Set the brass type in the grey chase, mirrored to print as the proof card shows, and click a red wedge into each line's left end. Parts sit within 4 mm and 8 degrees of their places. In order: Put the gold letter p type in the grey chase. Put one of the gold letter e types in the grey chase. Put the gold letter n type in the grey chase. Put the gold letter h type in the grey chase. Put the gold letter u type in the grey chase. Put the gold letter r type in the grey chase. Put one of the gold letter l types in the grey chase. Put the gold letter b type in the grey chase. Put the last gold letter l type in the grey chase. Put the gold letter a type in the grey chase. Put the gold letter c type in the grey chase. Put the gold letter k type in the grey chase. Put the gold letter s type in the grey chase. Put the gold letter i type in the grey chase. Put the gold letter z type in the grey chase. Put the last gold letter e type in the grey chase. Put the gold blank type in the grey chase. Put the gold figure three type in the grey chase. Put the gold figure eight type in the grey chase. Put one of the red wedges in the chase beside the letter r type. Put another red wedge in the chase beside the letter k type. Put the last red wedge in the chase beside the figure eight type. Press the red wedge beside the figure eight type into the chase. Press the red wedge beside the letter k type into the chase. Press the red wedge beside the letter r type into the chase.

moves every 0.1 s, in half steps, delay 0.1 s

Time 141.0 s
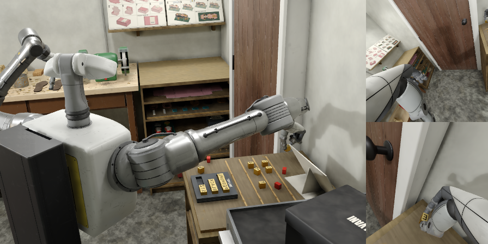C524 R592691616491598519587498549007t516533634i518566635m507547573r489544564e557613514 L365627650500600500437500422104t509510633i525388635m506387635r489387631e299639594

R411478440501512496500t502521493m500500497r500501497e486398478
R399490432501512496500t502521493m500500497r500501497e481410483
R398496432501512496500t502521493m500500497r500501498
R400500434499512496500t503521493m500501497
R400502434499512496500t503521493r500502499
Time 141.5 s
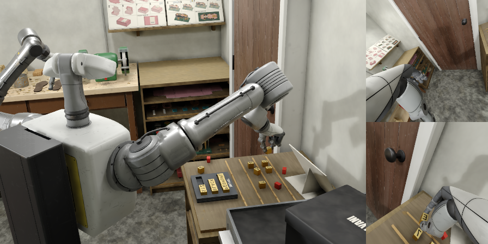C524 R566689599498597523592493539007t516533634i518566635m507548568r489545561e552590509 L365627650500600500437500422104t509510633i525388635m506387635r489387631e299638594

R400502434499512496500
R399500432499512496500
R398500434499512496500e475476521
R398500434499512496500e469480532
R398502434499512496500e467486541
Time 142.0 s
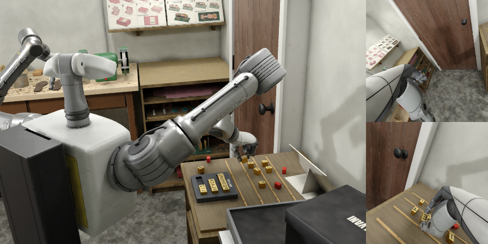C524 R542689584504597524595489529008t516534634i518566635m507549568r489547560e546582512 L365627650500600500437500422104t509510633i525388635m506387635r489387631e299638594

R398502434499512496500e465492549
R400502434499512496500e460498558
R400502435499512496500e452504568
R403506437499512496500e445514576
R407510440499512496500
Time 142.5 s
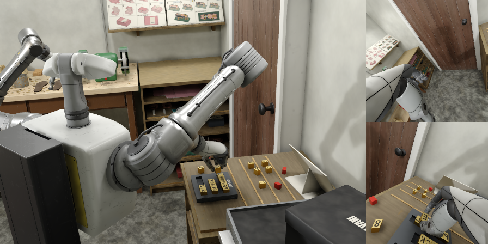C524 R515689567511596525597484518008t516534634i518566635m507549568r489547560e535581528 L365627650500600500437500422104t509510633i525388635m506387635r489387631e299638594

R428514453497510496500
R453518468498506498500
R478512482
hold
R499500496
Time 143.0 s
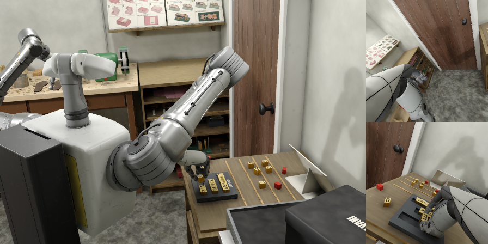C524 R504692560514596523598483514008t516534634i518566635m507549568r489547560e527587538 L365627650500600500437500422104t509510633i525388635m506387635r489387631e299638594

hold
hold
hold
R501510496500504500500
R501522494500508502500
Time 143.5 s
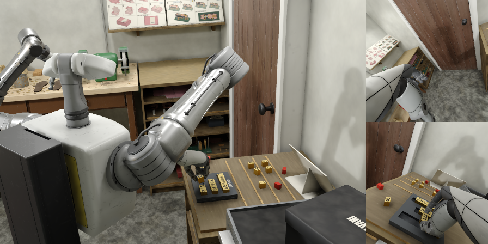C524 R504693560514596523598483513008t516534634i518566635m507549568r489547560e527588539 L365627650500600500437500422104t509510633i525388635m506387635r489387631e299638594

R501522494
R501516496
R497508496502500500500
R495502497
R499502496500500508500
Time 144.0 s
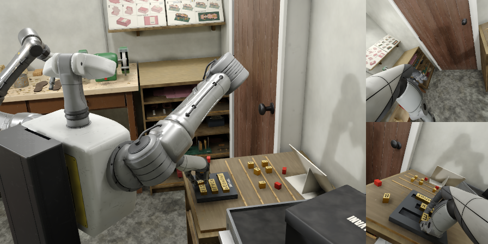C524 R504697560514596523598483510007t516534634i518566635m507549568r489547560e527592541 L365627650500600500437500422104t509510633i525388635m506387635r489387631e299638594

R505506495497500519500
R509508494496500523500
R509506494496500523500t505520493i502479492
R506502497499500515500t505520493
Rt505520493
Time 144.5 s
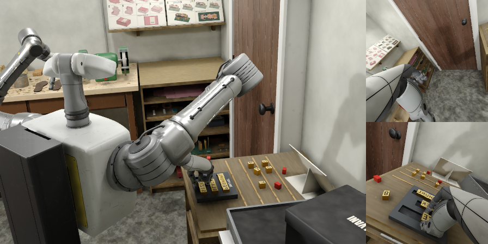C524 R505699559498598521599500510007t516534634i517566635m507548567r489547560e538591531 L365627650500600500437500422104t509510633i525388635m506387635r489387631e299638594

Rt505520493i503480493
Rt505520493
Rt504515495i502485495
Rt502505499i501495499
Rt500499500i500501500
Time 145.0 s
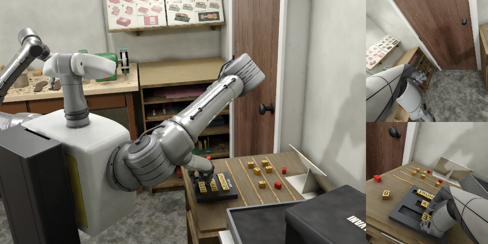C524 R505699559498598521599500510008t516533634i517567635m507548567r489547560e538591531 L365627650500600500437500422104t509510633i525388635m506387635r489387631e299638594

hold
Ri500501500
Rt500499500i500501500
Rt500497500i500503500
Rt499497500i499504500
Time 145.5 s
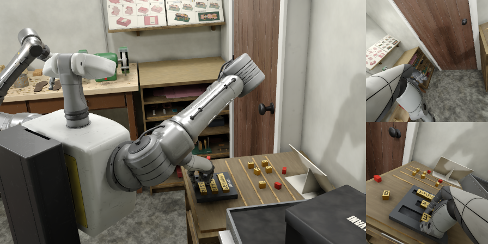C524 R505699559497598521599500510011t515531634i517569635m507548567r489547560e538591531 L365627650500600500437500422104t509510633i525388635m506387635r489387631e299638594

Rt499497500i499505500
hold
R502498498t499497500i499505500
R502482498
R505464495t500499500
R520462486498500500500t500502500e509462464
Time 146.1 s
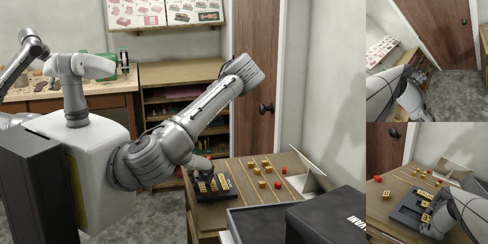C524 R505695559497598521599500510017t515528634i516574635m507548567r489547560e538588529 L365627650500600500437500422104t509510633i525388635m506387635r489387631e299638594

R538472473496502501500t500502500i500499500m500499505r500498504e521466449
R564482459494506499500t500501500m500498508r500499505
R584490449492508500500m500499509r500499506
R593494444492508500500m500500506r500499506
R593496442489508498500m500501505r500499505e539488405
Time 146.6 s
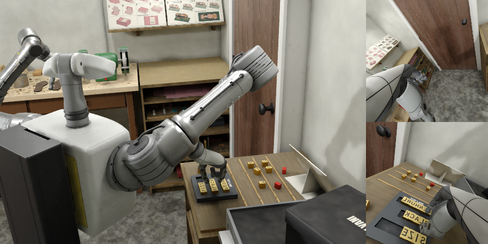C524 R521691550498599516600501506015t515529634i516573635m507547576r489545566e549582507 L365627650500600500437500422104t509510633i525388635m506387635r489387631e299638594

R591498444489508498500m500500502r500498504e531490409
R592498446489508498500m499500502e529496405
R593500444489510498500e533512394
R591500444491510498500e534526388
R591506444492508500500m500500501e530540390
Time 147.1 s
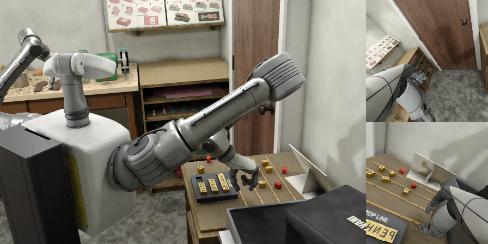C524 R546691535500600506600501498015t515529634i516573635m506547579r489543571e558583478 L365627650500600500437500422104t509510633i525388635m506387635r489387631e299638594

R586512447492508500500e520536411
R564516459494506499500e513534441
R538518474496504499500e510532468
R518512488e508520486
R505504495500500498500
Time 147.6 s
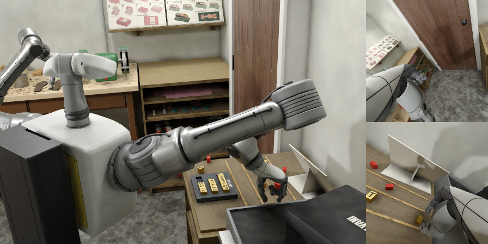C524 R563695524499600500600501492015t515529634i516573635m507546580r489543571e562591462 L365627650500600500437500422104t509510633i525388635m506387635r489387631e299638594

hold
R500498498
R500502500
R499520504500502500500
R497536507500504500500
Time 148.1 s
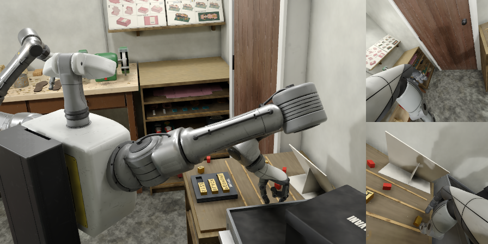C524 R563696524500600500600500492015t515529634i516573635m507546580r489543571e562592464 L365627650500600500437500422104t509510633i525388635m506387635r489387631e299638594

R499534504
R500522500
Rt500503500i500496500
hold
R500500498t500503500
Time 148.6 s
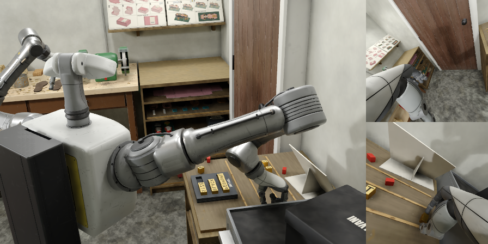C524 R563702525500600500600500491011t515531634i516571635m507546580r489543571e563595468 L365627650500600500437500422104t509510633i525388635m506387635r489387631e299638594

Rt500503500i500496500
Ri500496500
R500498498t500503500
Rt500503499i501497499
Rt501511497i502489497m500500497r500501498
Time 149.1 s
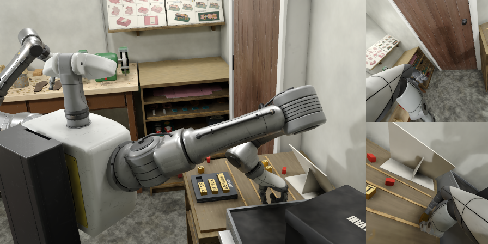C524 R563702525500600500600500491009t516533634i516568636m507547580r489543571e563595468 L365627650500600500437500422104t509510633i525388635m506387635r489387631e299638594

Rt502519494i503482494r500500497
R500496498t502520494i503481493m500500496r500500497
R500476498t502521493i503480493m500500497r500500497
R496454499t502520493m500500497r500500497
R481446510500498498500t502520493m500500497r500500497
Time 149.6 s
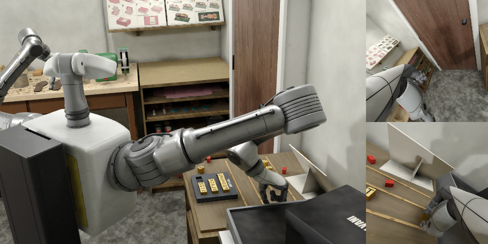C524 R562696526500600500600500491006t516535634i517567635m507547575r489544566e562593465 L365627650500600500437500422104t509510633i525388635m506387635r489387631e299638594

R460452524499496496500t502520494m500500497r500500497
R434466541499494494500t502520494m500500497r500501497e490476575
R413480557499490494500t502520493m500500497r500501497e485480613
R404492563499490492500t502520493m500500497e479490634
R404498561500490492500t502520493m500501497r500501498e469500638
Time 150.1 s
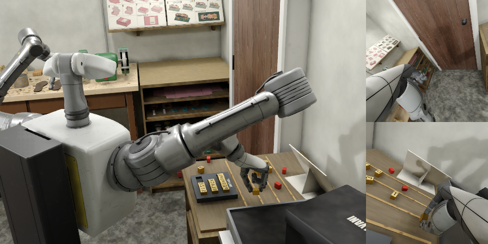C524 R545690538506600500600494498006t516535634i517567635m507547570r489545562e559588487 L365627650500600500437500422104t509510633i525388635m506387635r489387631e299638594

R403500559500490492500t502520493
R403498559501488494500t502519493m500501498r500501499
R405500559501488494500t502519493m500501499r500502499
R405500559501490494500t502519493
R407504558501490494500t502520493e425514610
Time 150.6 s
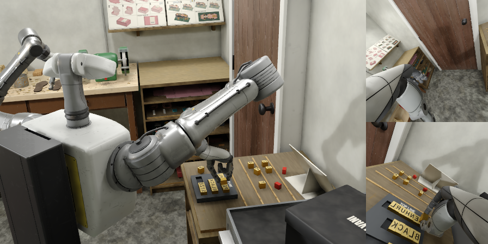C524 R519690555514599501599486508007t516535634i517567635m507549568r489547560e544590522 L365627650500600500437500422104t509510633i525388635m506387635r489387631e299638594

R412508553501490494500t502520493
R434512539501492496500t502519493
R458512524502494498500t502519493
R483508509t502519493
Rt502519494
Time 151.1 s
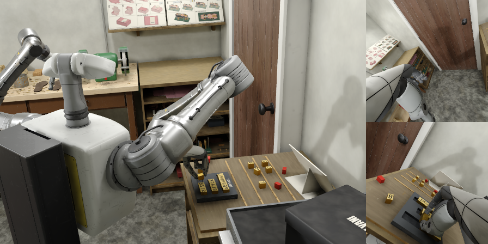C524 R503693565518598502597482513007t516535634i517567635m507549568r489547560e531594539 L365627650500600500437500422104t509510633i525388635m506387635r489387631e299638594

Rt502519494
R500498498t502519494
R500500498t502520494
R499512494t502520493
R500522490t502520493
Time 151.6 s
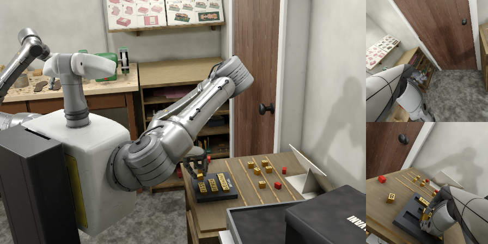C524 R503694565517598502597482514007t516535634i517567635m507549568r489547560e531595540 L365627650500600500437500422104t509510633i525388635m506387635r489387631e299638594

R500522492t502520493
R501516496t502520493
R497508496t502520493
R495502497500500502500t502520493
R499502496500500510500t502520493
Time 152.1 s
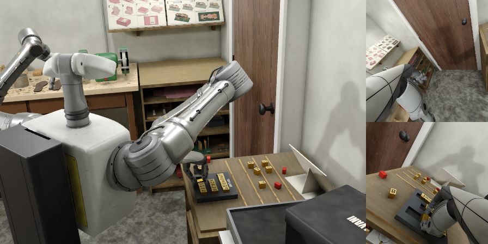C524 R503698564516599502598484513007t516535634i517568635m507549568r489547560e531599541 L365627650500600500437500422104t509510633i525388635m506387635r489387631e299638594

R505504495499500518500t502519493
R507506495498500523500t502518494
R507506495496500523500t502518494
R506502497499500515500t502518494
Rt502518494
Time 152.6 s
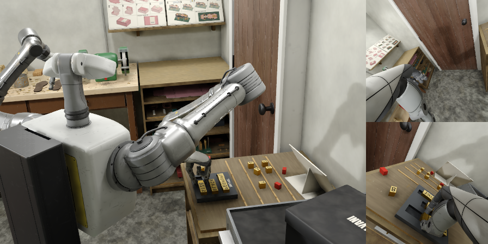C524 R504699564501600501599499513007t516535634i517567635m507549568r489547560e540599532 L365627650500600500437500422104t509510633i525388635m506387635r489387631e299638594

R499502496500500502500t502519493
Rt502519493
Rt501514496i502484495
Rt501505499i501495499
Rt500499500i500501500
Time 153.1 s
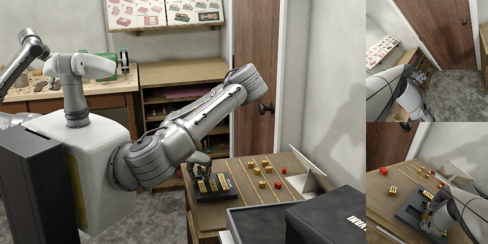C524 R504699564500600501599500513007t516535634i516568635m507549568r489547560e541599532 L365627650500600500437500422104t509510633i525388635m506387635r489387631e299638594

hold
Rt500499500i500501500
Ri500501500
Rt500498500i500503500
Rt500497499i500504500
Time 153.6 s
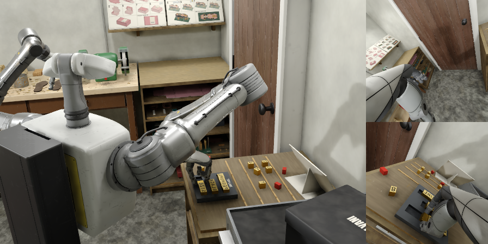C524 R504699563500600501599500514010t516533634i517569635m507549568r489547560e541599532 L365627650500600500437500422104t509510633i525388635m506387635r489387631e299638594

R502502498i499505500
Rt499497500
R502498498t500499500i499505501
R502482498
R506464499500502500500t500501500i500504501
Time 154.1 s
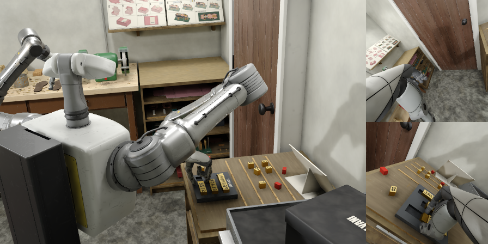C524 R504697564500600501599500513016t515530633i516574636m507549568r489547560e541598531 L365627650500600500437500422104t509510633i525388635m506387635r489387631e299638594

R521462504500512500500i500501500m500500501r500499501
R541470515500524500500t500500501i500499500m500499505r500498505
R572480527500540500500t500499501i500498500m500499506r500497507
R595490537500554500500m500500506r500497507
R604496541500560500500m500501505r500499506
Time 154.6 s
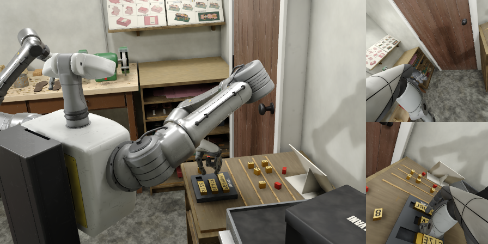C524 R519691570500600500599500484016t515529634i516574636m507548573r489544567e546596524 L365627650500600500437500422104t509510633i525388635m506387635r489387631e299638594

R606498541500560500500e513522493
R606498541502560500500m500500502r500500503e508522500
R604498541502558498500m500500502
R601504540500556498500
R595510537502554500500m500500502
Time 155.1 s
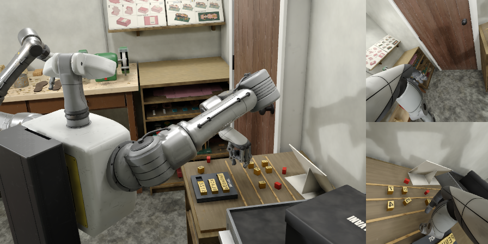C524 R550692583499600499572500430016t515529634i516573636m507548578r489543571e548603525 L365627650500600500437500422104t509510633i525388635m506387635r489387631e299638594

R572514527502542498500
R546516516502526498500m500499502
R522510506502512498500
hold
hold
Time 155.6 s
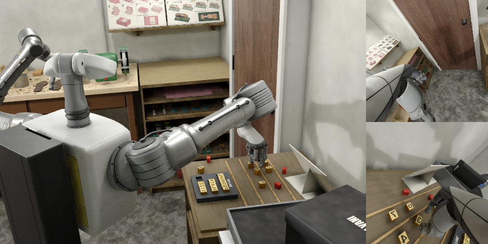C524 R559694586500600500558500419015t515529634i516573636m507547580r489543571e547610529 L365627650500600500437500422104t509510633i525388635m506387635r489387631e299638594

hold
R504522501502498500500
R509540504
R507538503500498500500
R502522500t500502500i500497500
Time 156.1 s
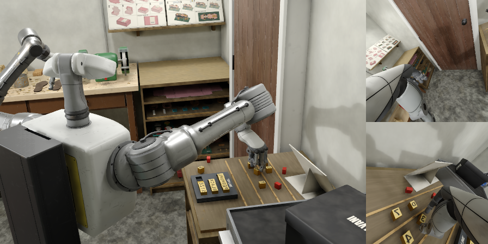C524 R560701587500600500559500420015t515529634i516573636m507547580r489543571e547615530 L365627650500600500437500422104t509510633i525388635m506387635r489387631e299638594

R499508496t501505500i500494500
R499500496t501505500i500494500
Rt501505500i501494500
Rt500501500i500497500
Rt500508497i501490497m500500499r500500499
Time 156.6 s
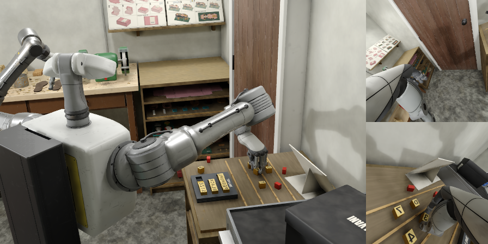C524 R560702587500600500559500420009t516533635i517568636m507547580r489543571e547615530 L365627650500600500437500422104t509510633i525388635m506387635r489387631e299638594

Rt501516495i502483494m500500496r500500497
Rt502522492i504479491
R499494496t502522492i503480492m500500497r500500497
R499474496t502523493m500500497r500500497
R497454496500498500500t502522493m500500497r500500497
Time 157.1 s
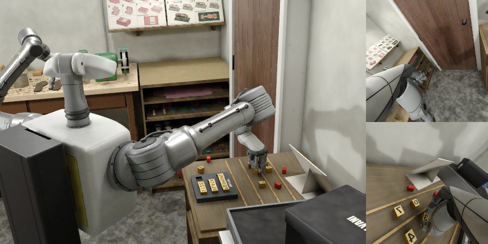C524 R560700587500600500559500420007t516534634i517566635m507547575r489543567e547614530 L365627650500600500437500422104t509510633i525388635m506387635r489387631e299638594

R480446490498488498500t502522493i504480493m500500497r500500497
R454450482498476498500t502522493m500500497r500501497
R424462474495460495500t502522493m500500497r500501497
R400478468495448493500t502521493i502479492m500500497r500501497
R391490464495442493500t502521493i502478492m500500497
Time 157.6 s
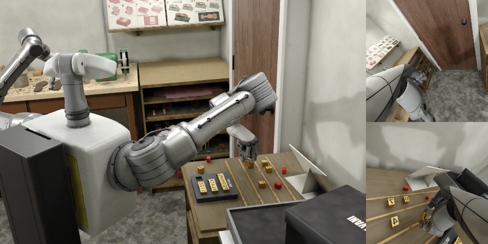C524 R544689582505600498580495440006t516535634i518567636m507547571r489544562e546601527 L365627650500600500437500422104t509510633i525388635m506387635r489387631e299638594

R389496462495440493500t502521493m500501497r500501498
R389500462494440491500t502521493
R389502462494442491500t502521493r499502499
R393504461497444493500t502521493e451476540
R400508464499448492500t502521493
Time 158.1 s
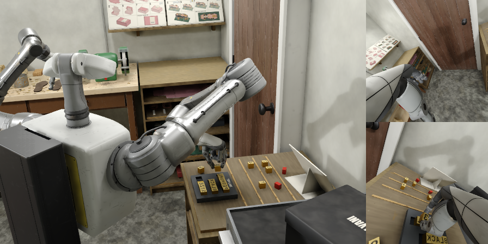C524 R512690572515599501599485497007t516535634i518567636m507548568r489547560e536593534 L365627650500600500437500422104t509510633i525388635m506387635r489387631e299638594

R423512470499460494500t502521493
R452514481500474498500t502521493
R480508490500488500500t503521493
R495502495t503521493
hold
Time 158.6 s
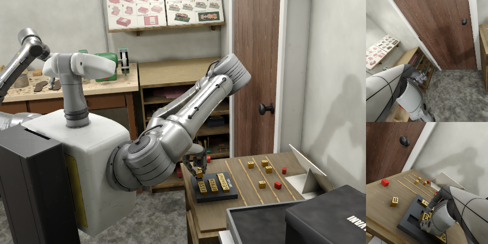C524 R503692569517598503598483513007t516535634i518567636m507548568r488547560e529593540 L365627650500600500437500422104t509510633i525388635m506387635r489387631e299638594

hold
R501512494500502500500
R500524492500504500500
R501522494500504500500
R501514496
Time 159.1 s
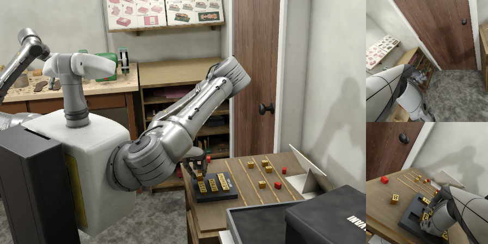C524 R503696568517598502598483511007t516535634i518567636m507548568r488547560e529596542 L365627650500600500437500422104t509510633i525388635m506387635r489387631e299638594

R497506496
R495502495500500502500
R499502496500500510500
R506506497497500519500
R509508494496500523500
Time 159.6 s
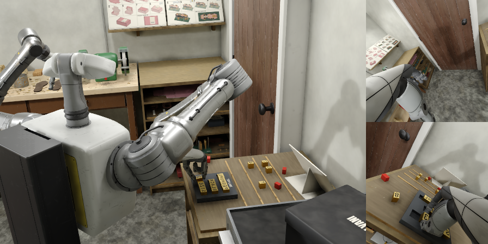C524 R503698568508600501599492511007t516535634i518567636m507548568r488547560e533597539 L365627650500600500437500422104t509510633i525388635m506387635r489387631e299638594

R509508494498500523500
R506504497499500515500
hold
hold
hold
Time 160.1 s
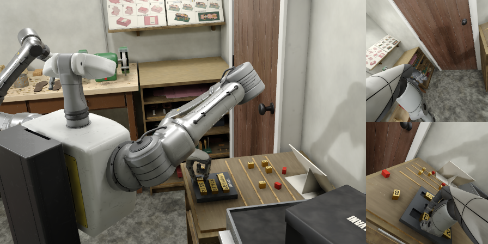C524 R504699567500600500599500511007t516535634i518567636m507548568r488547560e539598534 L365627650500600500437500422104t509510633i525388635m506387635r489387631e299638594

Rt503515495i501483494
Rt501505499i500494499
Rt500499500i501500500
Ri501501500
Ri501501500
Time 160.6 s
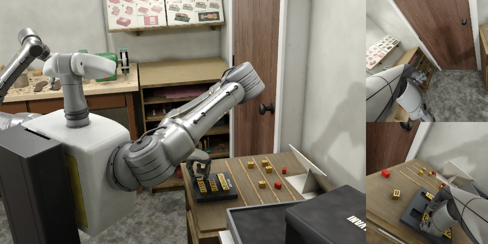C524 R504699567500600500599500511010t516532634i518568636m507548568r488547560e539598534 L365627650500600500437500422104t509510633i525388635m506387635r489387631e299638594

Rt500500499i500501500
Rt500498500i500504500
Rt499495500i499507500m500499504r500499503
Ri499507500m500499506r501497506
Rt499498500i498506500m499500506r501497507
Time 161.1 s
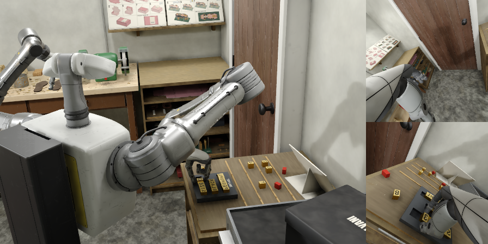C524 R504699567500600500599500511016t515528634i517572635m507547572r489544565e539598534 L365627650500600500437500422104t509510633i525388635m506387635r489387631e299638594

R501496496m499500507r500498507
R501480496m499500506
R502464500500498500500i499500500m500499504r500500503
R501464514500490500500i500497500m500500502
R502472532500478500500m500500502r500500501
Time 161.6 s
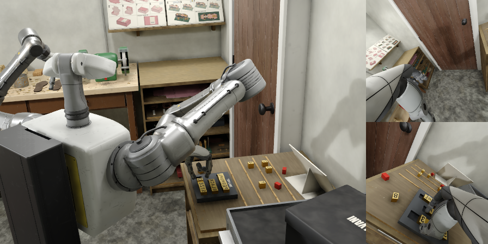C524 R504694569500600500599500514017t515528634i516576635m507547578r489543570e539594531 L365627650500600500437500422104t509510633i525388635m506387635r489387631e299638594

R505482558500462500500r500500501
R508492576500450500500
R507500580502448500500i500499500
R506506576502450500500
R505512558502460500500
